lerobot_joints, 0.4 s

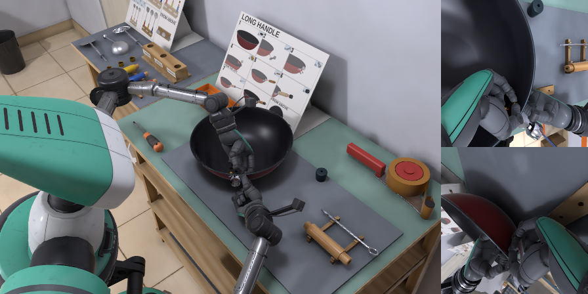R joints 69 14 -61 88 101 -51 112, 484 218 83, -31 91 28, 14 33 -93, 0, tips 19 36 107, 22 54 108, 6 45 63, -10 43 56, -22 42 51. L joints 54 87 -36 118 113 -60 86, 489 219 84, -11 -92 -38, -56 -26 79, 0, tips 19 -36 107, 19 -54 109, 6 -45 62, -10 -43 56, -22 -42 51. Torso joints 108. Base. Camera 425 -585 952, 1 73 -68, 99 -9 -8
{"right_j1.pos": 68.6, "right_j2.pos": 13.7, "right_j3.pos": -60.8, "right_j4.pos": 88.4, "right_j5.pos": 100.7, "right_j6.pos": -51.5, "right_j7.pos": 112.3, "right_grip.pos": 0, "right_thumb_x.pos": 19.2, "right_thumb_y.pos": 35.8, "right_thumb_z.pos": 106.7, "right_index_x.pos": 22.3, "right_index_y.pos": 54.0, "right_index_z.pos": 108.1, "right_middle_x.pos": 6.4, "right_middle_y.pos": 45.1, "right_middle_z.pos": 62.6, "right_ring_x.pos": -10.5, "right_ring_y.pos": 43.1, "right_ring_z.pos": 55.7, "right_little_x.pos": -21.8, "right_little_y.pos": 42.2, "right_little_z.pos": 50.7, "left_j1.pos": 54.0, "left_j2.pos": 86.9, "left_j3.pos": -36.2, "left_j4.pos": 117.9, "left_j5.pos": 113.1, "left_j6.pos": -60.4, "left_j7.pos": 85.8, "left_grip.pos": 0, "left_thumb_x.pos": 18.6, "left_thumb_y.pos": -35.8, "left_thumb_z.pos": 106.9, "left_index_x.pos": 19.0, "left_index_y.pos": -54.2, "left_index_z.pos": 108.5, "left_middle_x.pos": 6.1, "left_middle_y.pos": -45.2, "left_middle_z.pos": 62.3, "left_ring_x.pos": -10.4, "left_ring_y.pos": -42.9, "left_ring_z.pos": 55.7, "left_little_x.pos": -21.9, "left_little_y.pos": -41.7, "left_little_z.pos": 50.9, "t1.pos": 108.1, "forward.pos": 0.0, "left.pos": 0.0, "turn_left.pos": 0.0}

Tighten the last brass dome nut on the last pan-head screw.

{"right_j1.pos": 68.8, "right_j2.pos": 13.6, "right_j3.pos": -60.8, "right_j4.pos": 88.2, "right_j5.pos": 100.6, "right_j6.pos": -51.4, "right_j7.pos": 112.2, "right_grip.pos": 0, "right_thumb_x.pos": 19.9, "right_thumb_y.pos": 46.8, "right_thumb_z.pos": 100.5, "right_index_x.pos": 20.6, "right_index_y.pos": 43.6, "right_index_z.pos": 101.3, "right_middle_x.pos": 6.4, "right_middle_y.pos": 45.3, "right_middle_z.pos": 63.3, "right_ring_x.pos": -10.7, "right_ring_y.pos": 43.3, "right_ring_z.pos": 55.3, "right_little_x.pos": -21.3, "right_little_y.pos": 42.3, "right_little_z.pos": 50.7, "left_j1.pos": 53.8, "left_j2.pos": 87.2, "left_j3.pos": -36.3, "left_j4.pos": 118.0, "left_j5.pos": 113.6, "left_j6.pos": -60.1, "left_j7.pos": 85.4, "left_grip.pos": 4, "left_thumb_x.pos": 18.6, "left_thumb_y.pos": -31.8, "left_thumb_z.pos": 107.0, "left_index_x.pos": 18.8, "left_index_y.pos": -56.9, "left_index_z.pos": 108.5, "left_middle_x.pos": 6.1, "left_middle_y.pos": -44.4, "left_middle_z.pos": 63.0, "left_ring_x.pos": -10.6, "left_ring_y.pos": -43.2, "left_ring_z.pos": 55.5, "left_little_x.pos": -21.3, "left_little_y.pos": -40.9, "left_little_z.pos": 51.3, "t1.pos": 108.1, "forward.pos": 0.0, "left.pos": 0.0, "turn_left.pos": 0.0}
